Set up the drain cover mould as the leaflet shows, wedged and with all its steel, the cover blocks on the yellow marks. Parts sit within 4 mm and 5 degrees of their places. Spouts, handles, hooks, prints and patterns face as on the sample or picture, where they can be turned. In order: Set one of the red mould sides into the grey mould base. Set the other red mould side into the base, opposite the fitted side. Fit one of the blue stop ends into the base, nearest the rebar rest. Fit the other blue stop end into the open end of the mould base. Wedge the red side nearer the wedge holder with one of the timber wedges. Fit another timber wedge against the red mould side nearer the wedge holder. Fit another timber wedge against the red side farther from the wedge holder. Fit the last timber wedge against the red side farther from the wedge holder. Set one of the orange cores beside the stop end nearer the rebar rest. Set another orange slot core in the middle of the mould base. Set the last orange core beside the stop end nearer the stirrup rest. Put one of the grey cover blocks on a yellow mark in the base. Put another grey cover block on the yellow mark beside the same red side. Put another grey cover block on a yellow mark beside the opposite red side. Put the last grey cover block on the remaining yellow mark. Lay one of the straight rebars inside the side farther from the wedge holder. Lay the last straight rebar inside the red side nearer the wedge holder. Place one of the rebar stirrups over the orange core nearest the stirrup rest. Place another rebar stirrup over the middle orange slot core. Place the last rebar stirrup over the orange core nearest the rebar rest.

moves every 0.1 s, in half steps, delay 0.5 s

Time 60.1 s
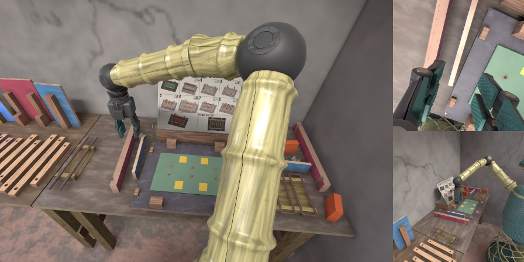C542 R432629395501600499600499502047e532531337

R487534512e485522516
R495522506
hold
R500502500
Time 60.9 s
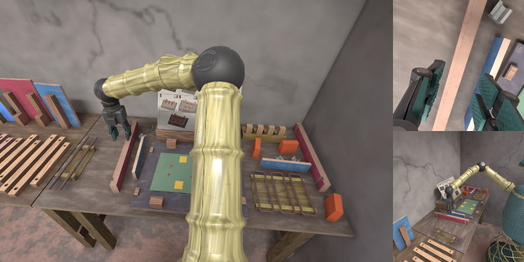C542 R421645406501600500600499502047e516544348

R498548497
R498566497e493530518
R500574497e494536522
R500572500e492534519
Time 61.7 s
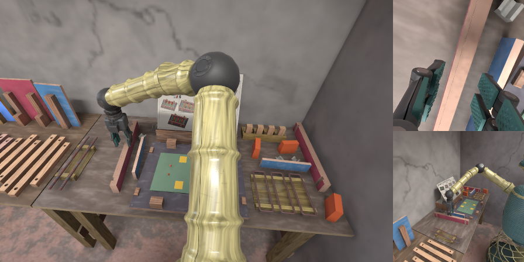C542 R421659405501600500600499502047e515550352

R500508500
hold
hold
R499498498500500500471
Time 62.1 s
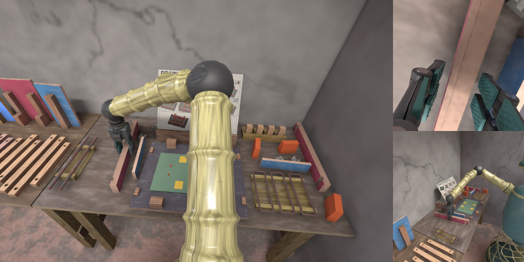C542 R420669405501600500600499503047e513554354

hold
hold
hold
hold
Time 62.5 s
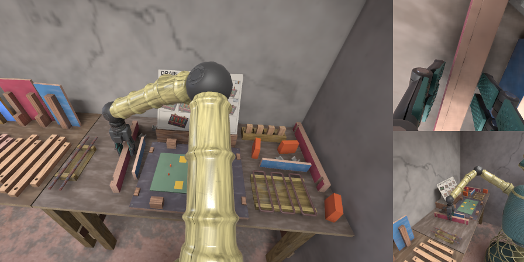C542 R420670406501600500600499502047e512554354

hold
hold
hold
R500488500
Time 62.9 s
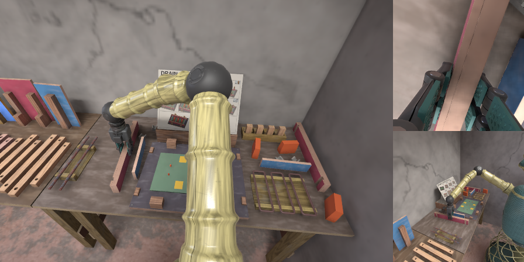C542 R420670405501600500600499503027e512554354

R503470500
R506440501500498500500e519476486
R512416499500494500500e528468481
R530406500500484500500e545464476
R547406499500472500500e562468476
R570420500500458500500
R586438500500448500500
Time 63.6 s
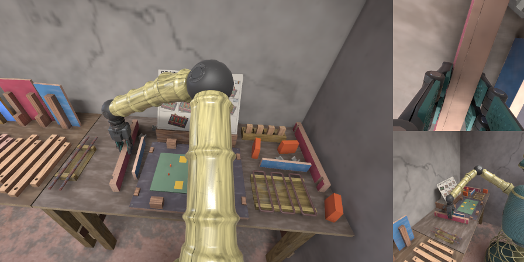C542 R421664405501600500600499503027e514552353

R598458501498446501500e602504478
R603474500497446500500e603516480
R608488501499448498500e602520478
R607496499500452500500e596520475
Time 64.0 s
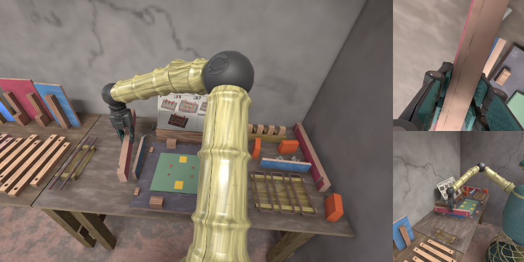C542 R431645405500600501597499524027e527545348

R607498499500452500500e595524470
R608498501499452498500e591526468
R608500501499452498500e589528465
R606502500500450500500e585528463
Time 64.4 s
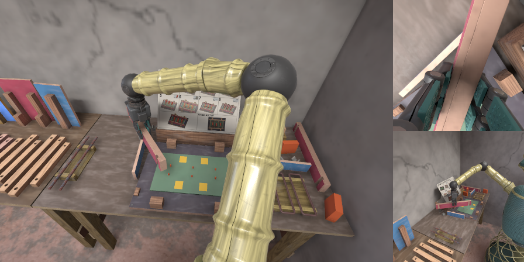C542 R453639406500600500579500561027e549547343

R607510499500448500500e584534462
R606516500500450500500e578538464
R593530500500458500500e566536468
R574540499502470499500e550536477
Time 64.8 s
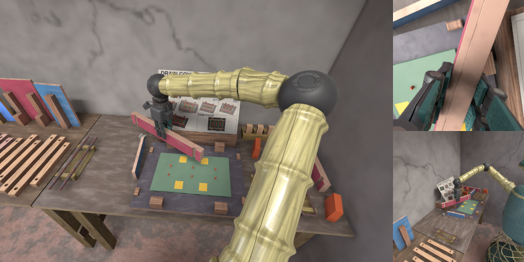C542 R476639406500600500552500585027e569553336

R549546498500482497500
R527542499499492498500
R513530500
R504520499
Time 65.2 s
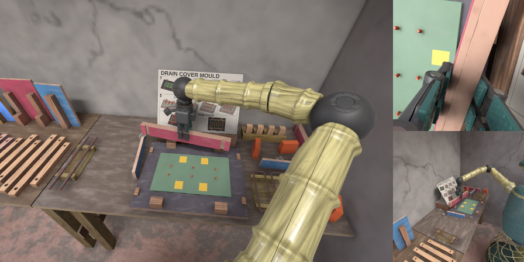C542 R500645406500600500515500599027e587561328

hold
hold
hold
hold
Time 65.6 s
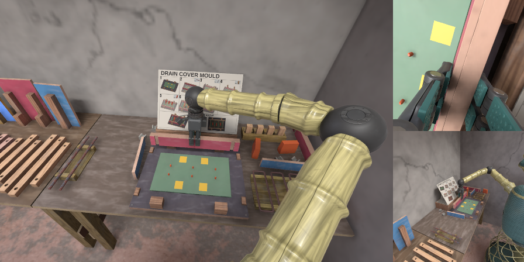C542 R506653406501600500509500600027e591566326

R500498500
R498504501
R500514503
R498524504e502516506
R498536501
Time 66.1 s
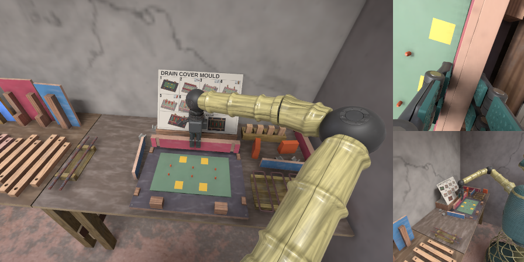C542 R506654406501600500509500600027e591566326

R500538500
R499532498
R499520498
R500512500
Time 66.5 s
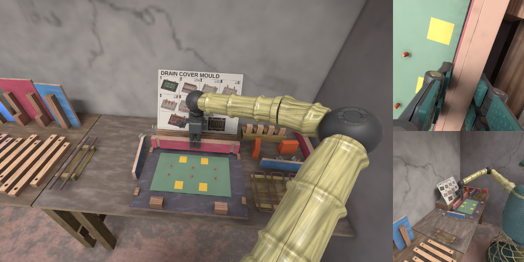C542 R506658406501600500509500600027e591568328

R500506500
hold
R499500498
R499500498500500500500
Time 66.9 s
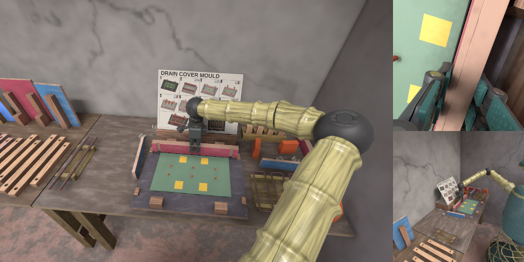C542 R506665406501600500509500600027e590571329

hold
R500498500
hold
hold
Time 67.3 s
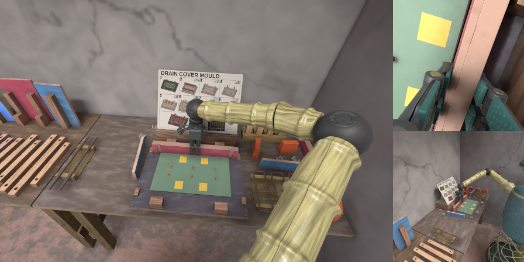C542 R506665406500600500509500600027e591571329

hold
R497500500500500500512
hold
hold
R500498500
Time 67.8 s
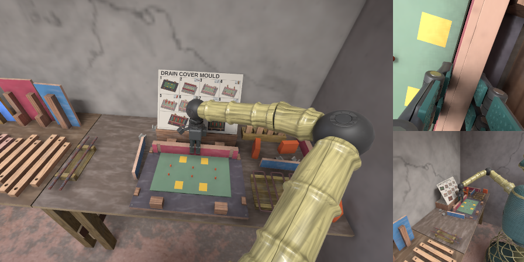C542 R506665406500600500509500600027e591571329

hold
hold
R500488500500500500508
R503470500
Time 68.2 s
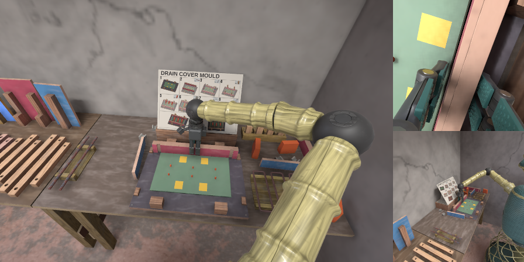C542 R506665406500600500509500600039e590571329

R512444499502502499500
R526424498502506499500e520476470
R550418500500514500500e531480459
R574426502498522501500e538484451
R587446502500530500500e541492449
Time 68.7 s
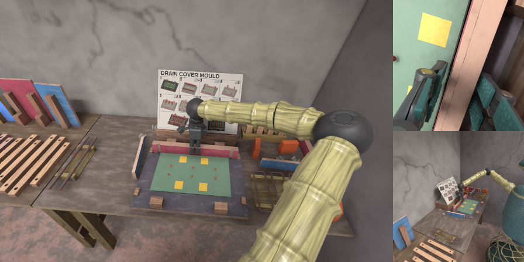C542 R507661407500600500509500600047e591570329

R593464500500536500500e543500450
R598480501499538498500e542506453
R604488502499538498500e541510454
R607496502499538498500e539514453
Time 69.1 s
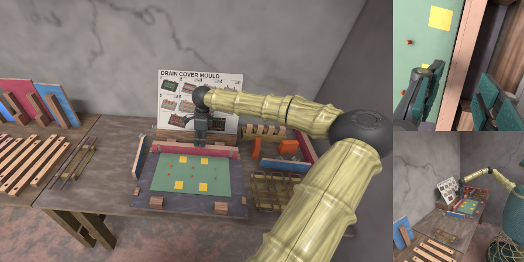C542 R519645407500600501522499598047e597565320

R607500502500538500500e538516454
R607498502500538500500e535516456
R608498501500538497500e533518460
R608500501500538497500e529518463
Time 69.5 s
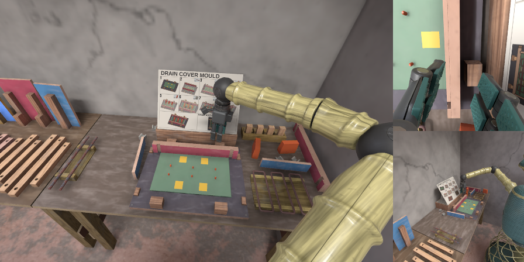C542 R541641407500600500548500588047e606566309

R607500502500538500500e526516465
R610498502500538500500e523516468
R608498501500538497500e519516473
R607498502500536497500e518516474
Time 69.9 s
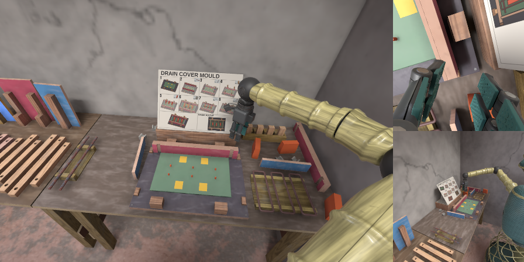C542 R564641407500600501571500571047e614570299

R607498502500536497500e514514479
R607498502499538498500e511512484
R607498502500538500500e510512487
R608498504502538499500e509510488
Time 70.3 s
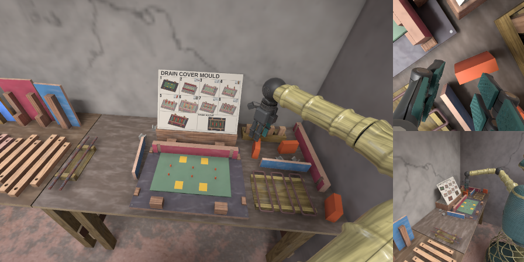C542 R585641407500600500586500551047e620574292

R608498501500538497500e505510494
R608498501500536497500
R607500502500532497500
R600502502500526497500
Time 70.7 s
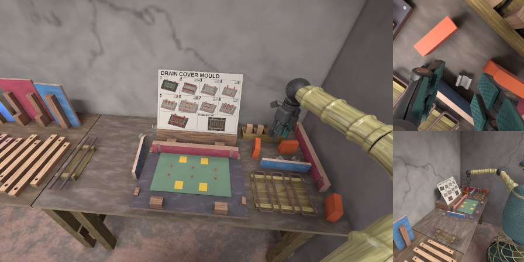C542 R609641408499600500597501525047e622577288

R592504503500520497500e496508515
R574506502502512499500e500514513
R556508501502506499500
R534510499
